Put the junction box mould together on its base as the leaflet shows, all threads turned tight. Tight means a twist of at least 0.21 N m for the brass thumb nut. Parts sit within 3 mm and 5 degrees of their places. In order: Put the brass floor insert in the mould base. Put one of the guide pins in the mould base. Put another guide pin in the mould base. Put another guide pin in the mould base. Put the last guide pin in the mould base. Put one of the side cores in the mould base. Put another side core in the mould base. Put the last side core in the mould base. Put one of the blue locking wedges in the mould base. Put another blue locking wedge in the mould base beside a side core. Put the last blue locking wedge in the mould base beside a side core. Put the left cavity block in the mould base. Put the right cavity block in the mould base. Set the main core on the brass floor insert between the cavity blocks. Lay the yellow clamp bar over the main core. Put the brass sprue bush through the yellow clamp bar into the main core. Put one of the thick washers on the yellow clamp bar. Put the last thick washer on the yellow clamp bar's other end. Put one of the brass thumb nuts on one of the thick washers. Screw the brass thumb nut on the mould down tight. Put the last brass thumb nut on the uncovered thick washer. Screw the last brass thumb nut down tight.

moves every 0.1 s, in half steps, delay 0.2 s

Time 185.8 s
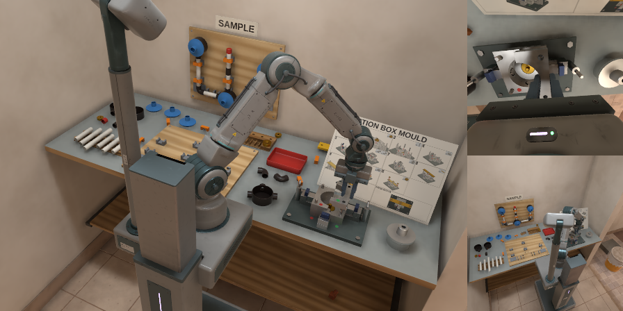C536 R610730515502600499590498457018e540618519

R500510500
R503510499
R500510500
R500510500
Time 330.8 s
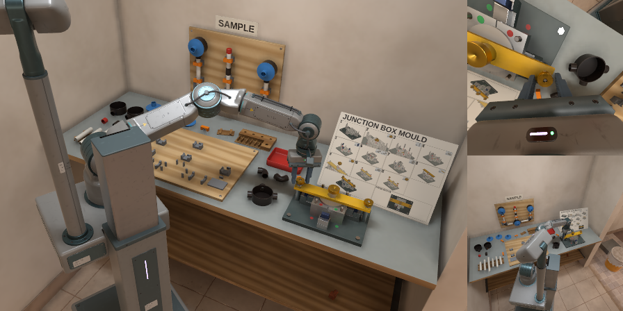C536 R571730533500600500403500475040e486660552

R500500500499386502500
R500500500500388500500
R498498499500388500500
R500498500500388500500e501488489
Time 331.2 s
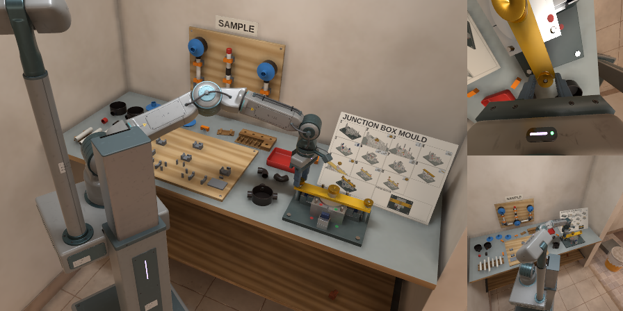C536 R571730533500600500449500414040e486657549

R500500500499388502500
R500500500499388502500
R501498498502388501500
R501500498502388501500
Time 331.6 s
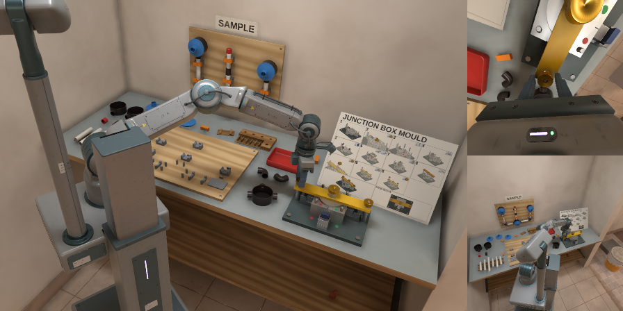C536 R571730533500600499524499403040e486655547

R500500500500388500500e500486487
R499500502500386500500
R497500501499386502500
R498500499499388502500
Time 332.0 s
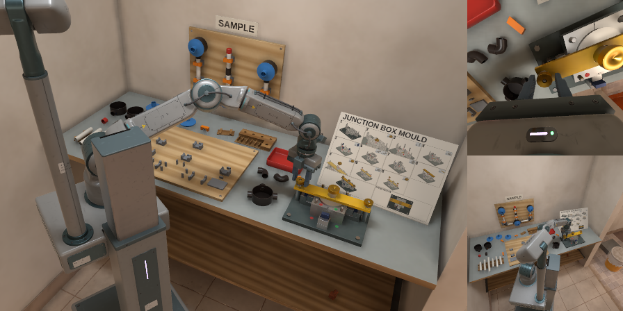C536 R571730532500600500580500440040e486653544

R501500498500388500500
R500500500502388501500e501492485
R500500500502414501500
R499498502500456500500
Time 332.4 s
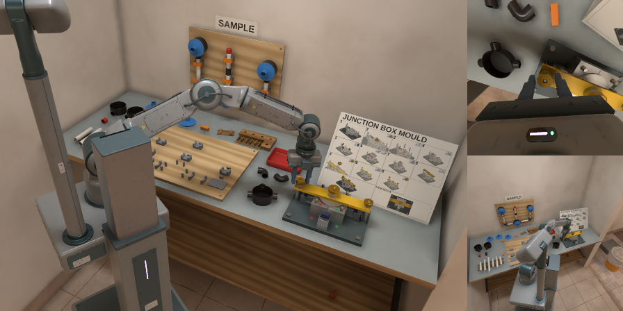C536 R571730532500600500597500523040e486649539

hold
R500500500500500500460
hold
hold
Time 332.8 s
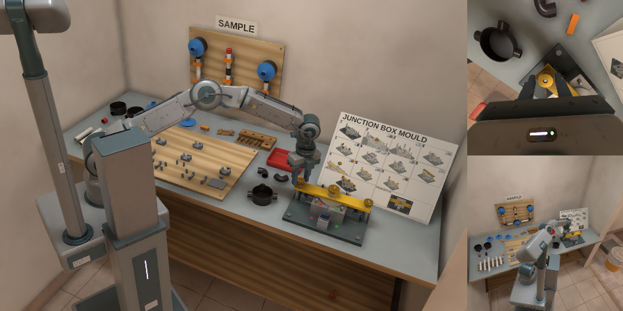C536 R571730533500600500591500542030e486649539

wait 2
R500500500500528500500
R500500500500570500500
R500500500500602500500
R500500500498612499500
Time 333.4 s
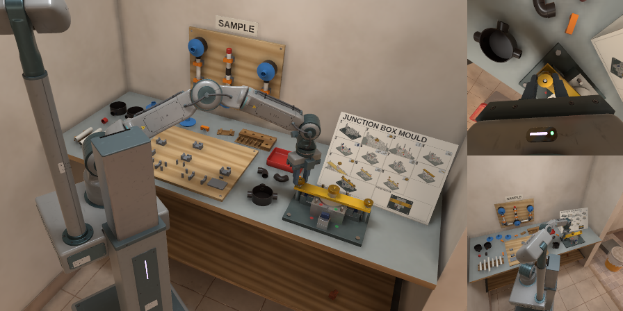C536 R571730533500600500593500536030e486649539

R500500500498612499500
R500500500498612499500
R500500500498612499500
R500500500498614499500e497516523
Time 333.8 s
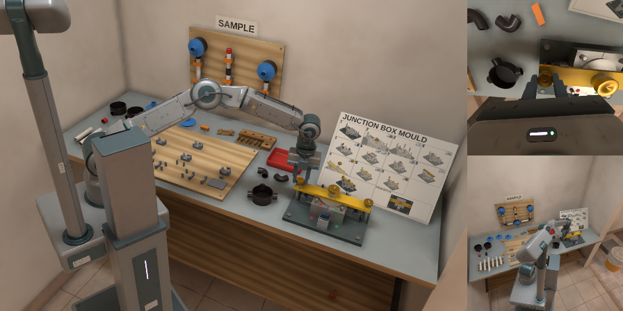C536 R571730533500600500590500456030e486652543

R500500500498614499500
R500500500498612499500
R500500500498612499500
R500500500498612499500
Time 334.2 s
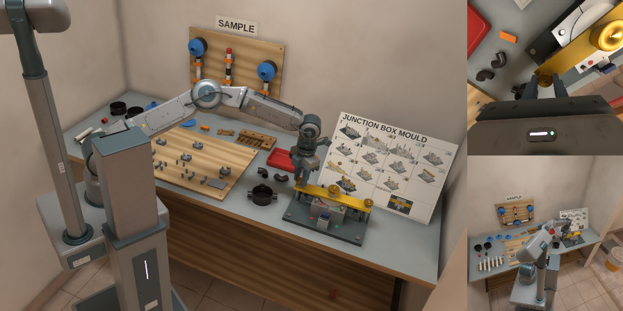C536 R571730533499600500541501409030e486654546

R500500500496614498500e496518521
R500500500496614498500
R500500500498612499500
R500500500498612499500
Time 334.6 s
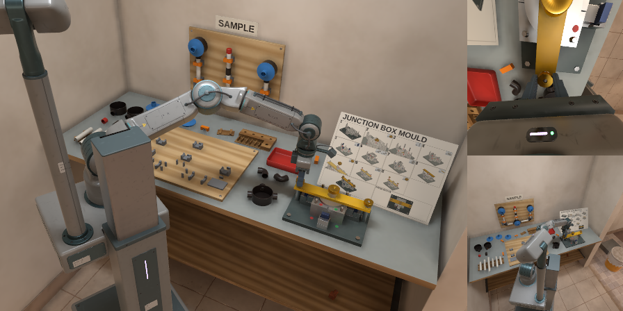C536 R571730533500600501456500410030e486658549

R500500500498612499500
R500500500500614500500e500518513
R500500500500614500500
R500500500498614499500
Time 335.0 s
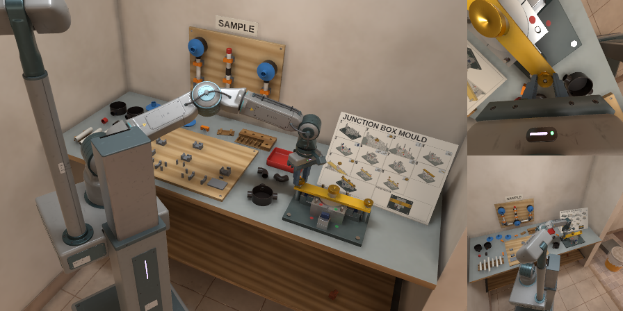C536 R571730533500600500406500466030e486660552

R500500500498612499500
R500500500498612499500
R500500500499612497500e500516513
R500500500499614497500
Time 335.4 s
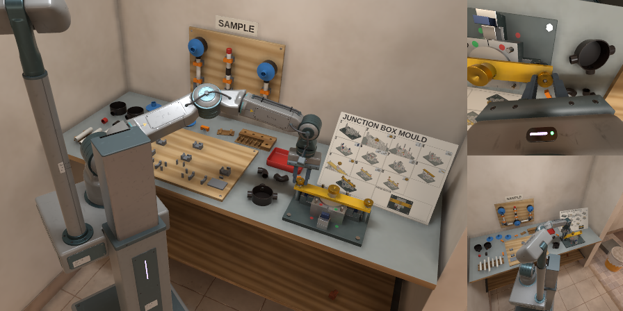C536 R571730533500600501410499543030e486663553

R500500500499614497500
R500500500498612499500
R500500500498586499500
R500500500498544499500e498510508
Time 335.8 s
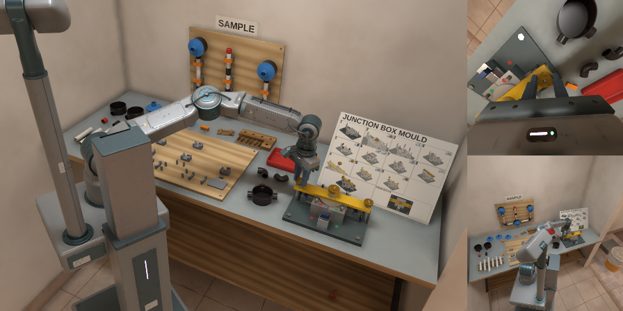C536 R571730533500600501466499594030e486666555

hold
hold
R500500500498500499510
hold
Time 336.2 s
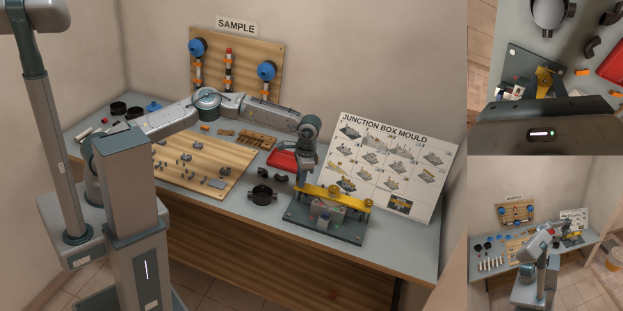C536 R571731533500600501494499600030e486667556

hold
hold
hold
R500500500500472500500
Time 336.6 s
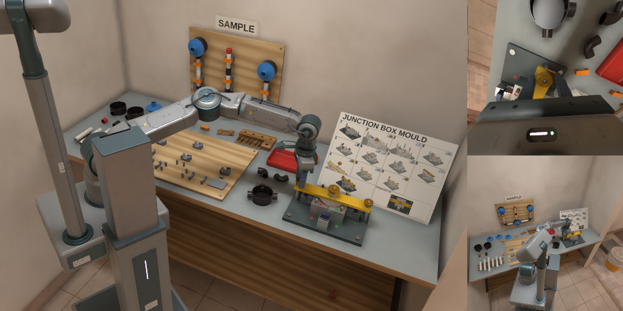C536 R571731533500600500494500600040e486667556

R500500500500430500500
R500498500499400502500
R498498499499390502500e501490494
R500500500500388500500
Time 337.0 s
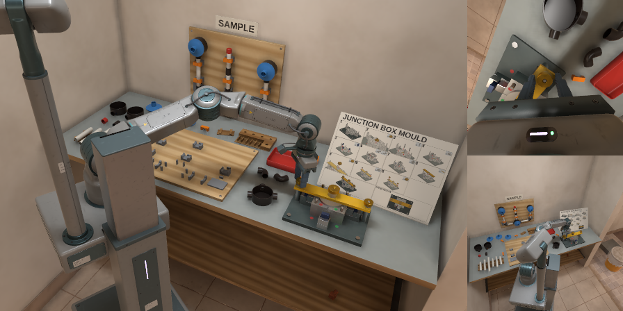C536 R571731533500600500456500590040e486665555

R500500500502386501500
R500500500501386503500
R498500499499388502500e502490492
R500500500500388500500
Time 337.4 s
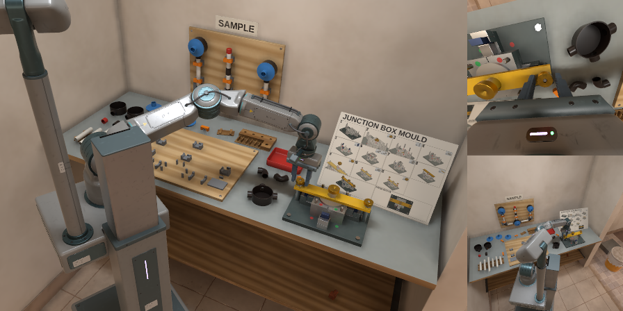C536 R571731533500600500406500533040e486662553

R500498500502388501500
R501498498501388503500
R498500499499388502500e499490493
R499500502500386500500
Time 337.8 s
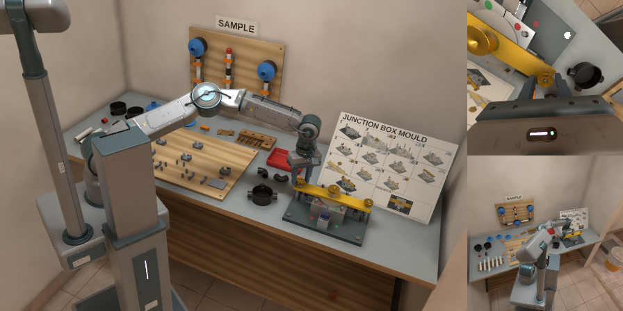C536 R571730532499600500409500458040e486660551

R499500502502386501500
R501500498502388501500
R499500497500388500500e500488491
R497500501500388500500
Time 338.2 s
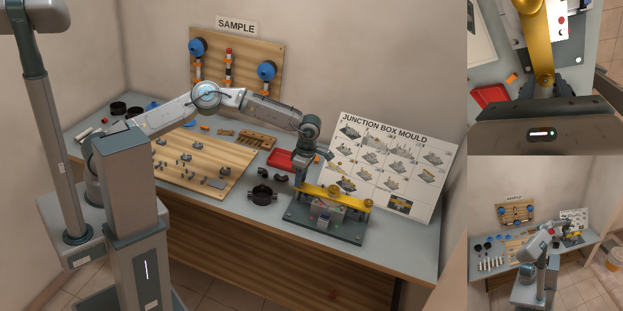C536 R571730532500600500466500406040e486657548

R499500502499388502500
R501498498499388502500
R501500498500386500500
R500500500502386501500
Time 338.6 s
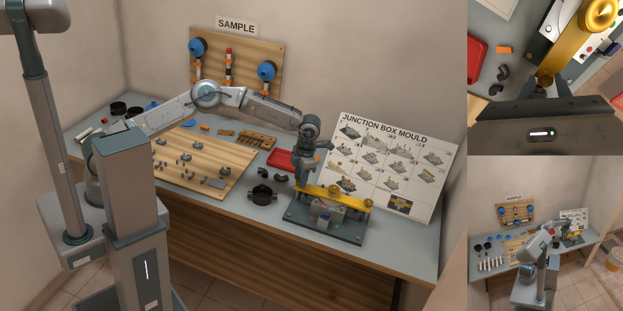C536 R571731533500600500532500405040e486655547

R500500500500388500500e502488488
R500500500500388500500
R497500501499388502500
R498498499499388502500
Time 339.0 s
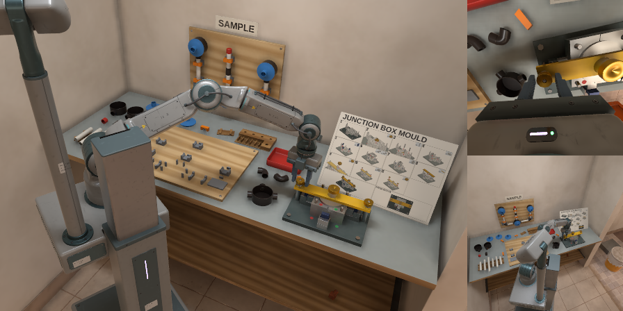C536 R571731533500600500594500465040e486652543

R501498498500388500500
R500500500502414501500
R500500500500456500500
R500500500500488500500
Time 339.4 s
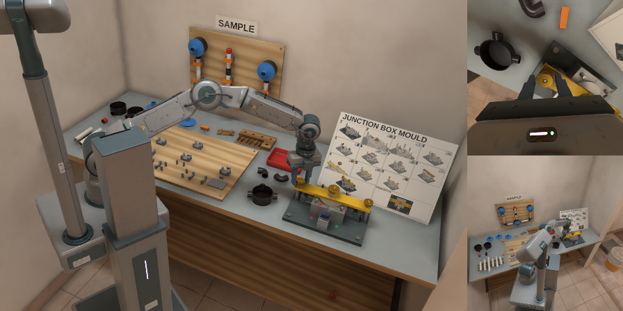C536 R571730533500600500593500536040e487649539

R499500502500500500460
hold
hold
R500500500500500500500
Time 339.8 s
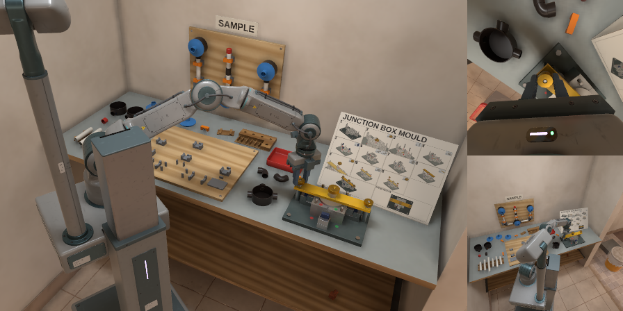C536 R571730533500600500591500541031e486649538

hold
R500500500500526500500
R500500500500570500500e500512518
R500500500500602500500
R500500500498612499500
R500500500498612499500
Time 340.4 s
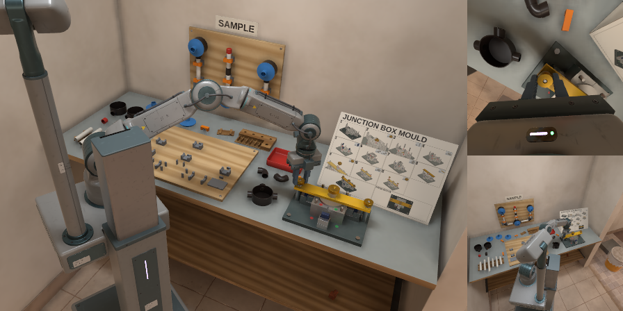C536 R571731533500600500599500512031e486651541

R500500500498612499500
R500500500499612497500
R500500500499612497500e497514523
R500500500498614499500
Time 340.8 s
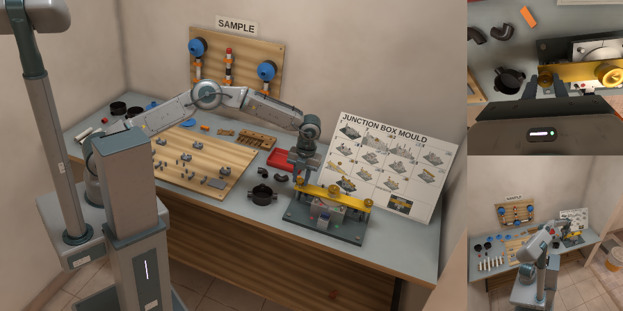C536 R571731533499600500579501439031e486653544

R500500500498614499500
R500500500498612499500
R500500500498612499500
R500500500498612499500
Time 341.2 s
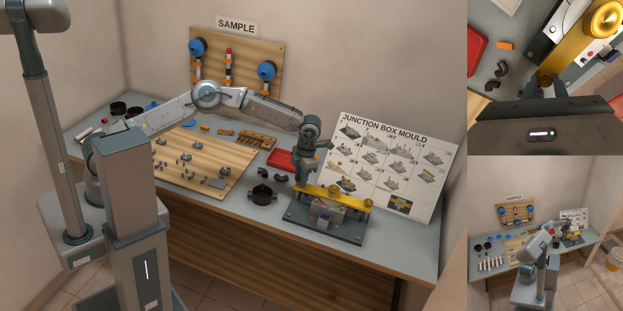C536 R571731533499600501522501403031e486655547

R500500500498614499500e499518520
R500500500498614499500
R500500500498614499500
R500500500498612499500
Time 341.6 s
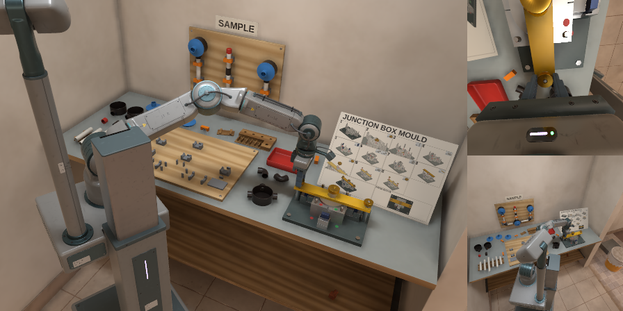C536 R571731533499600501448501415031e486658549

R500500500498612499500
R500500500498612499500e500518513
R500500500498614499500
R500500500498614499500
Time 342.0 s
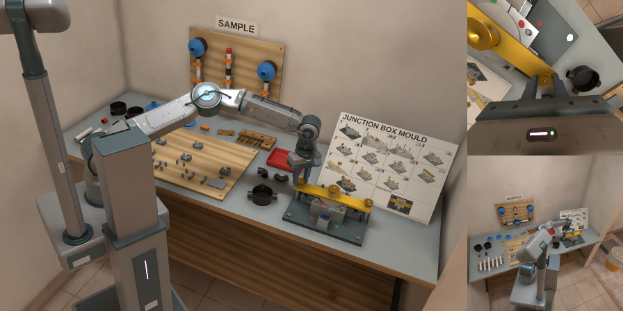C536 R571731533500600501401500486031e486661552

R500500500500612500500
R500500500500612500500e497516510
R500500500499612497500
R500500500499614497500
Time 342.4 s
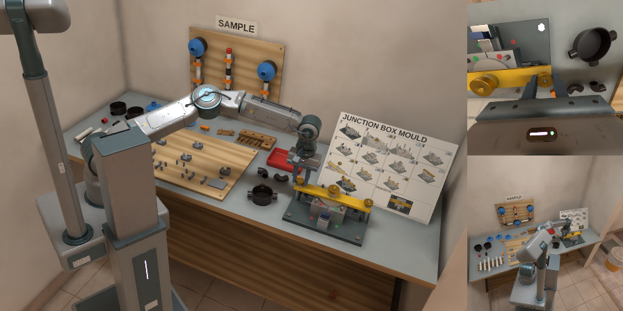C536 R571731533500600501420499560031e486664554

R500500500498614499500
R500500500498586499500e500514509
R500498500498544499500
hold
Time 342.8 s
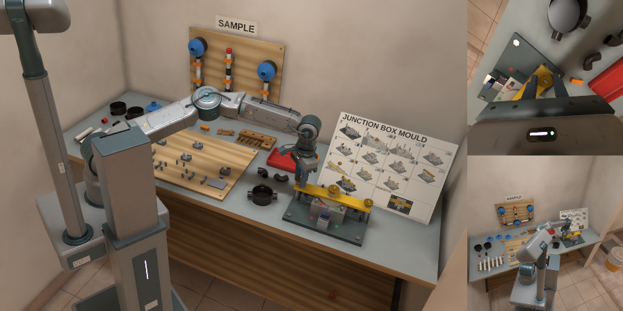C536 R571731533500600501476499597031e486666555

hold
hold
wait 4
R500496500498500499510
R500496500498500499509
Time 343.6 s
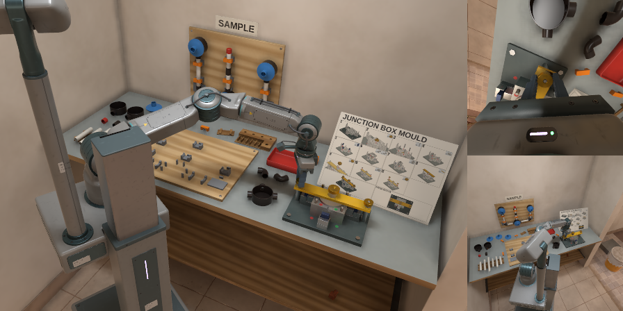C536 R571731533500600501495499600031e486667556

hold
hold
R500502500500490500500
R500500500500452500500
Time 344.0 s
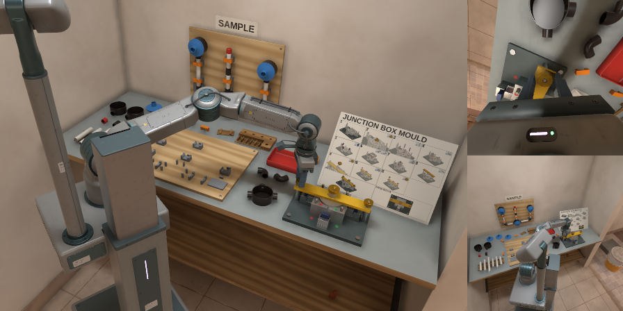C536 R571730533500600500495500600040e486667556

R500500500500414500500
R500500500501392503500
R498500499501388503500e503492490
R500500500500386500500
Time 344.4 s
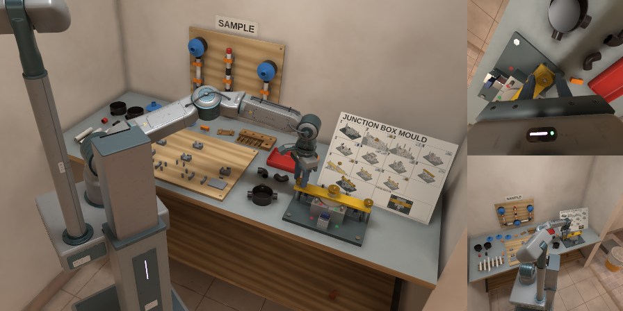C536 R571731533500600500448500586040e486665555

R497500501500386500500
R499498502500386500500
R501500498499388502500e503490490
R500500500499388502500
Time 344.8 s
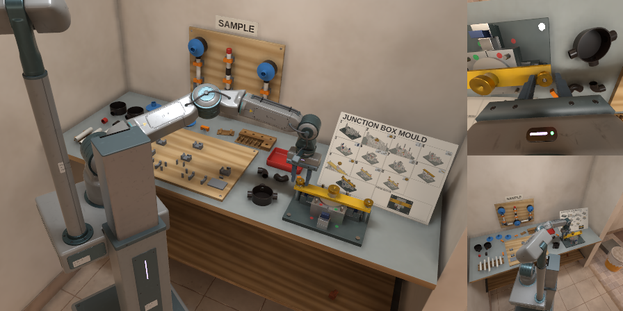C536 R571731533500600500406500533040e486663554

R498500499501388503500
R498500499502388501500
R499500497502388501500e500490491
R499500502500386500500
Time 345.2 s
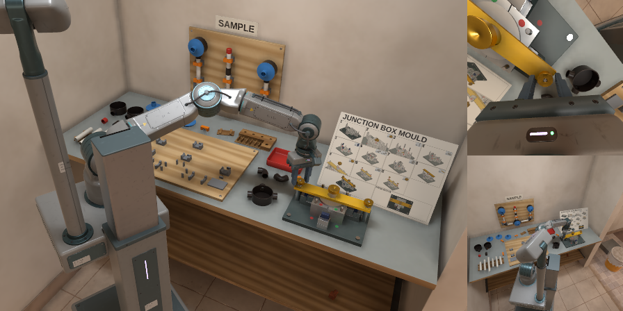C536 R571731533499600500409500458040e486660552

R500500500499386502500
R500498500499388502500
R501498498500388500500
R499500502502388501500
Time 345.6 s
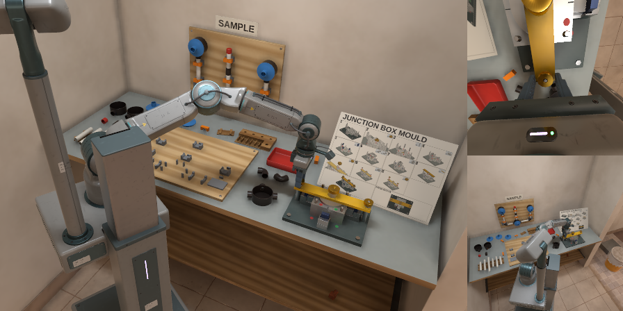C536 R571731533499600500466500406040e486658550

R500500500501388503500e498490486
R501500498500388500500
R500500500500386500500
R497500501500386500500
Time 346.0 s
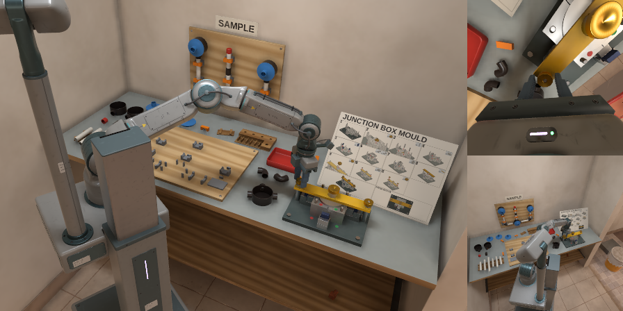C536 R571731533500600500550500413040e486654546

R500498500499388502500e501490485
R500500500499388502500
R500500500500388500500
R499500497502386501500
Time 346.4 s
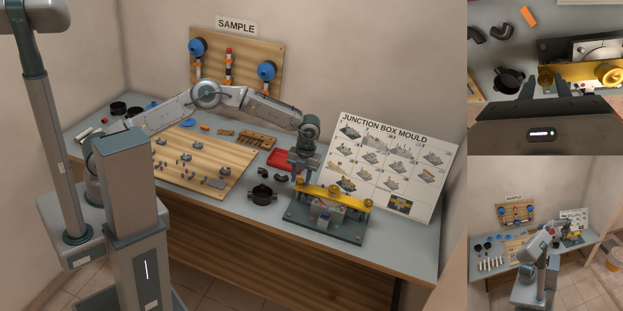C536 R571731533500600499594500465040e486652543

R500500500502396501500
R502500501500434500500e501498494
hold
hold
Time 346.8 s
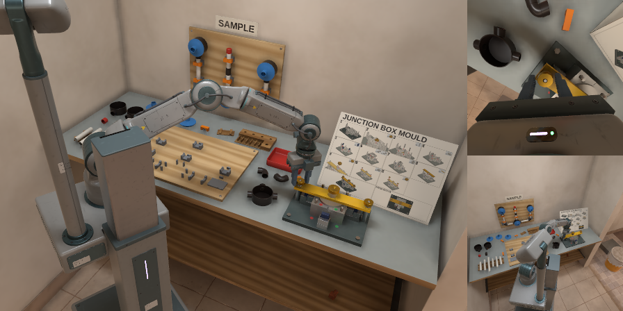C536 R571731533500600500592500539040e487649539

R500498500500500500460
hold
hold
hold
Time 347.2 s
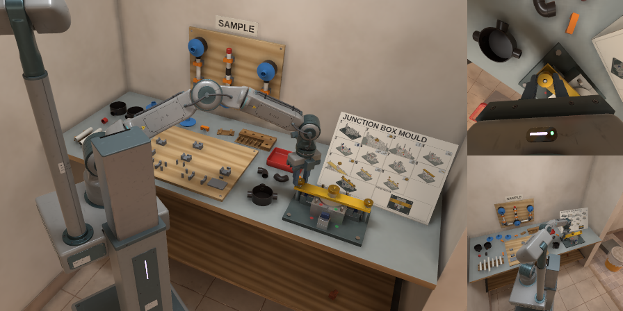C536 R571731533500600500591500541031e486650539

R500500500500512500500
R500500500500550500500
R500500500500592500500
R500500500500614500500
R500500500498618499500
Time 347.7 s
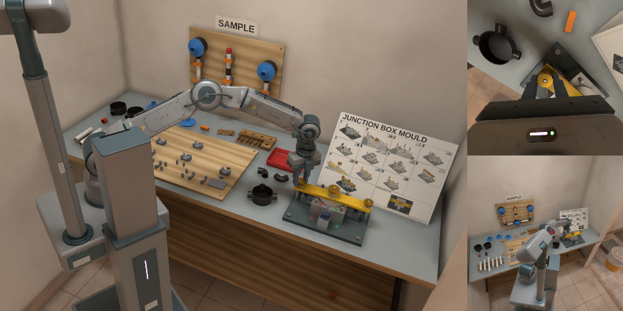C536 R571731533500600500596500529031e486650540

R500498500498618499500
R500498500499618497500e497512523
R500498500499618497500
R500498500499618497500
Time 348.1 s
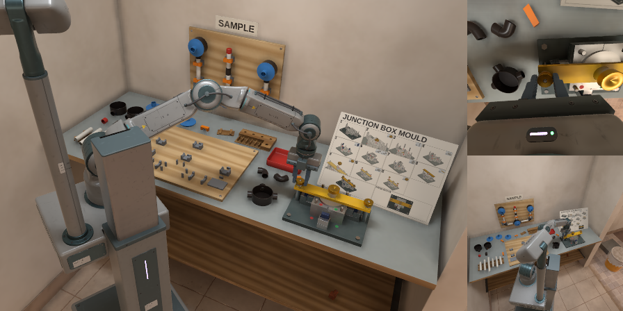C536 R571731533499600500582500443031e486653544

R500498500498618499500
R500498500498618499500e499518520
R500498500498616499500
R500498500498616499500
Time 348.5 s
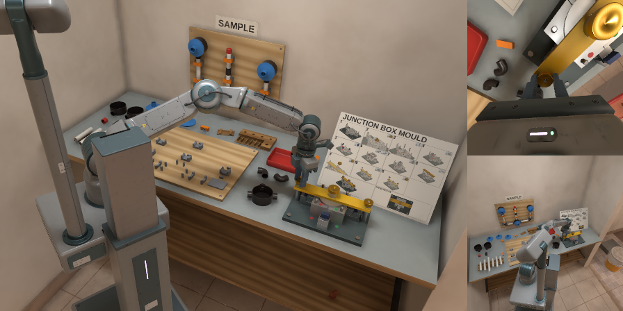C536 R571731533499600500515501401031e486656547

R500498500496618498500
R500498500496618498500
R500498500498618499500e498518517
R500498500498618499500
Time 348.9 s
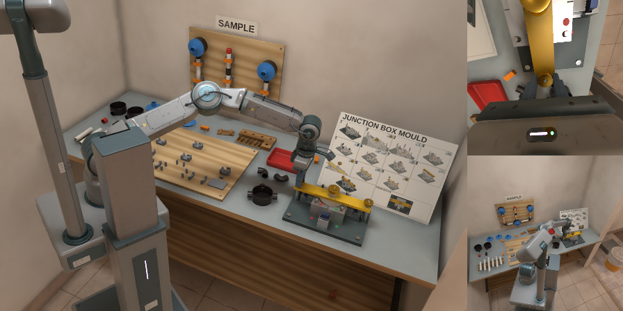C536 R571731533499600501438500421031e486659550

R500498500498618499500
R500498500498618499500
R500498500498618499500
R500498500499612497500e501514512
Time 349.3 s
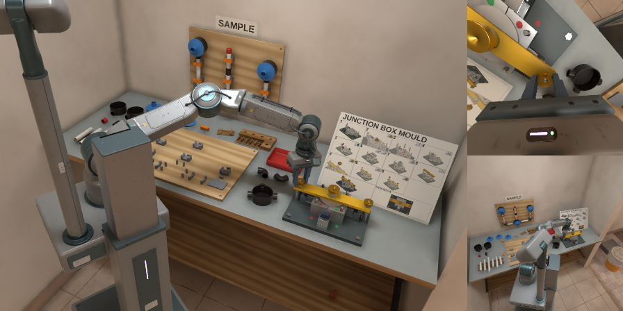C536 R571731533500600500400500491031e486662553

R500498500501586498500
R500498500501560498500
R500498500498544499500
R500498500498542499500
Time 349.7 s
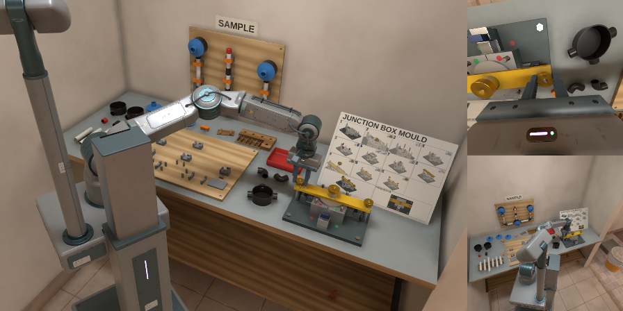C536 R571731533500600501417499555031e486664554

R500498500498540499500
R500498500501540498500
R500498500499540497500
R500498500499542497500e496510512
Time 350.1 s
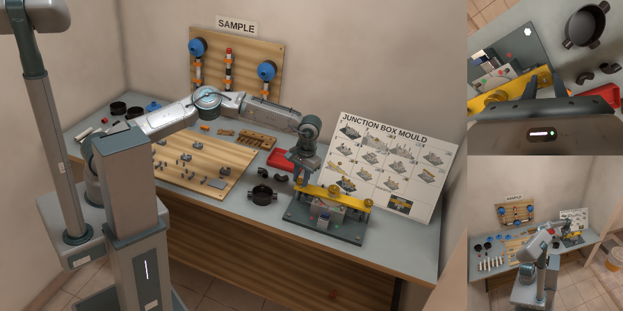C536 R571731533499600500434499575031e486665554

R500498500498542499500
R499498502498542499500
R499498502498540499500
R500498500500540500500
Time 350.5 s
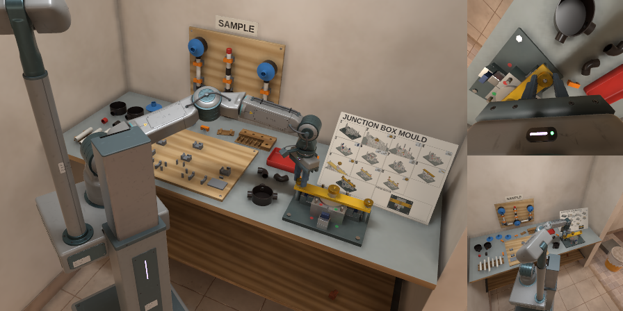C536 R571731533500600500461500592031e486667555

R500498500500542500500
R500498500498540499500
R498498499498530499500
R497498501500520500500
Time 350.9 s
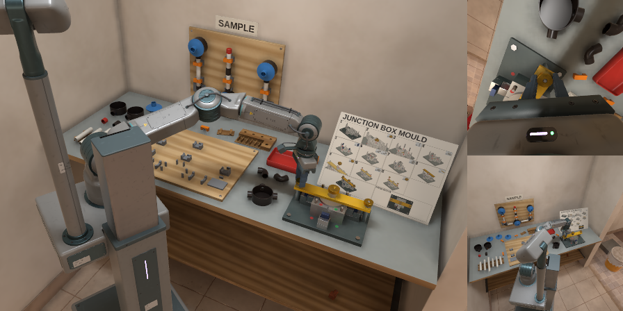C536 R571731533500600501488499599031e486667556

R497498501500516500500
R500500500500496500500
hold
hold
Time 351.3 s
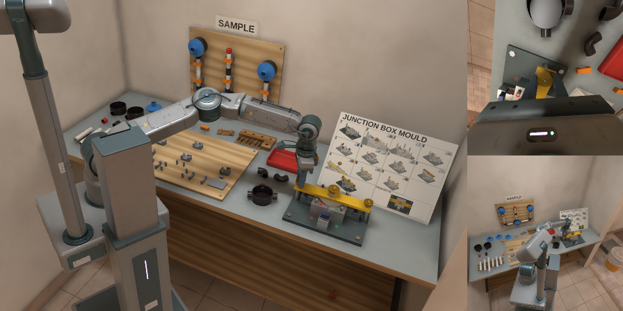C536 R571731533500600500501500600030e486667556

hold
hold
R500500500500508500500
R500500500500518500500
R500500500500516500500
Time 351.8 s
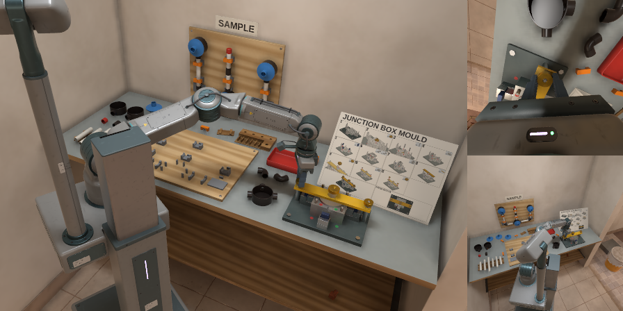C536 R571731533500600500497500600030e486667556

hold
hold
hold
hold
hold
